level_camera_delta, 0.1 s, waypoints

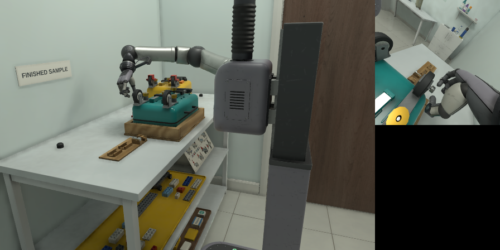R -232 235 1101, 23 97 -9, -36 0 -93, 16, tips 14 19 91, 14 59 92, 6 37 61, -8 34 55. Base. Camera 1153, 0 31 95, 100 1 0

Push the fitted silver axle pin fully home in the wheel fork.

R502503517500500500501t501499500i500500500m500500499r500500499 B500500500
